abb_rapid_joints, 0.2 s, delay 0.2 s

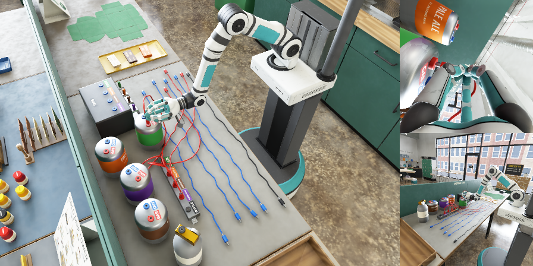R joints 5 50 112 -5 -73 30, 765 -42 237, 100 0 1, -1 -47 88, 10, tips 0 -11 147, 4 0 143, 9 10 147, -8 12 148, -16 -3 147. Torso joints 747. Base. Camera 1008 910 1285, -30 -56 -78, -88 47 0
MoveAbsJ [5.3,50.3,112.2,-5.4,-72.9,29.7], vmax, fine, tool0;
g_MoveTo 9.9;
Set_thumb [0.0,-10.7,147.0];
Set_index [3.9,-0.3,142.6];
Set_middle [9.2,9.7,147.1];
Set_ring [-8.3,12.3,147.6];
Set_little [-15.6,-3.0,147.4];
Set_torso [747.5];
Set_base [0.0,0.0,0.0];

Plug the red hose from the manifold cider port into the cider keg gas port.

MoveAbsJ [5.3,50.3,112.4,-5.4,-72.6,29.7], vmax, fine, tool0;
g_MoveTo 0.0;
Set_thumb [0.0,-7.2,145.0];
Set_index [6.4,-2.3,144.7];
Set_middle [4.2,5.8,144.1];
Set_ring [-4.8,6.3,144.7];
Set_little [-8.6,-3.0,144.4];
Set_base [0.0,0.1,0.0];
